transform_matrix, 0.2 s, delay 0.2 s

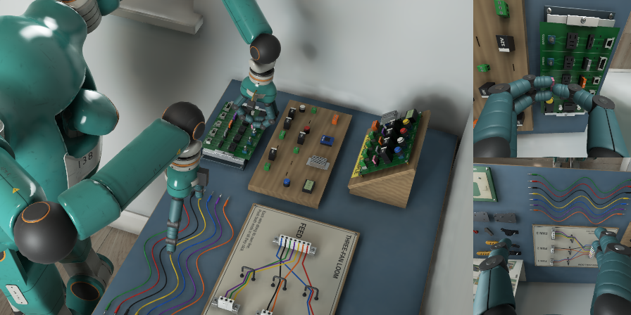R 401 -179 261, 0 0 -100, 0 100 0, 126, tips 0 -75 146, 12 74 147, -12 74 147. L 427 355 66, -6 1 -100, -99 9 6, 0, tips 0 9 130, 12 -8 130, -12 -7 131. Base. Camera 691 -1154 1357, -14 72 -68, 97 24 5
right matrix: -1.000 0.000 -0.002 0.401 0.000 1.000 0.001 -0.179 0.002 0.001 -1.000 0.261; gripper: 0.126; thumb: 0.000 -0.075 0.146; index: 0.012 0.074 0.147; middle: -0.012 0.074 0.147
left matrix: -0.093 -0.994 -0.061 0.427 -0.996 0.093 0.009 0.355 -0.003 0.062 -0.998 0.066; gripper: 0.000; thumb: 0.000 0.009 0.130; index: 0.012 -0.008 0.130; middle: -0.012 -0.007 0.131
base: 0.000 0.000 0.000

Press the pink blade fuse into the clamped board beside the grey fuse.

right matrix: -1.000 -0.001 -0.001 0.401 -0.001 1.000 0.001 -0.179 0.001 0.001 -1.000 0.261
left matrix: -0.094 -0.993 -0.071 0.367 -0.996 0.093 0.009 0.307 -0.002 0.072 -0.997 0.055; thumb: 0.000 0.003 0.126; index: 0.012 -0.004 0.128; middle: -0.012 -0.002 0.128
